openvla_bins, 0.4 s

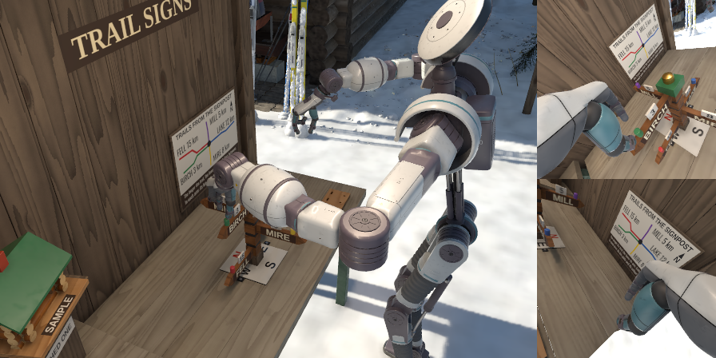R 160 -220 2235, 2 83 56, -100 6 -5, 20, tips 22 29 153, 23 86 155, 9 54 93. L -146 99 1614, 3 83 56, 58 44 -68, 20, tips 22 -30 153, 23 -86 155, 9 -54 91. Base. Camera 1347, -3 -83 -56

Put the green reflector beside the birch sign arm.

128 128 128 128 128 128 44 128 128 128 128 128 128 128 128 128 96 116 79 126 128 129 43 128 128 128 127 128 128 127 128 129 128 128 128
